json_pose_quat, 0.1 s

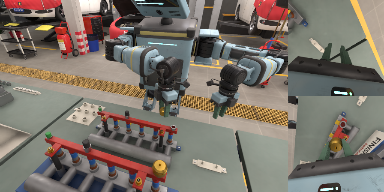R 460 100 1067, 0 0 -100, 78 63 0, 37. L 361 344 1032, 0 -1 -100, -64 77 -1, 28. Base. Camera 992 184 1486, -80 -27 -54, -32 95 0
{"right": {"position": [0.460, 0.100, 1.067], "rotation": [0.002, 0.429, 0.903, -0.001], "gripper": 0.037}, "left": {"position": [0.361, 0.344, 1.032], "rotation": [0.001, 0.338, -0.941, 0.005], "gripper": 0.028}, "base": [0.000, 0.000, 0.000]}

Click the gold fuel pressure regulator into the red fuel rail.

{"right": {"gripper": 0.027}, "base": [0.004, 0.024, 0.000]}
